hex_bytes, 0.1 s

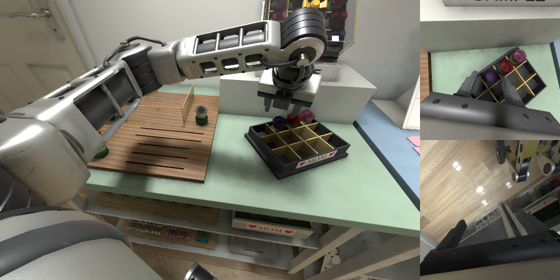R 401 252 -122, 0 100 0, -85 0 53, 110. L 184 242 381, 23 86 45, 89 0 -46, 54. Base. Head 32 42. Camera 345, 0 68 74, 100 0 0

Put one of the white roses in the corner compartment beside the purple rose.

8008008008008008000007D078A79E79B8008B181C800800800800800
